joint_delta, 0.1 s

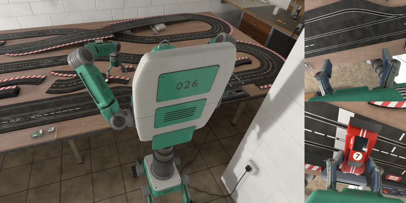R joints 147 26 7 111 141 42 19, 470 -365 96, 2 1 -100, 7 -100 0, 59. L joints 152 23 36 101 -36 -71 40, 470 220 268, 0 0 -100, 0 -100 0, 116. Torso joints 220. Base. Camera -719 332 1080, 70 -23 -68, -29 -96 2

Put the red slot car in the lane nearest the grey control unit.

R519515454498505497541490 B500500500
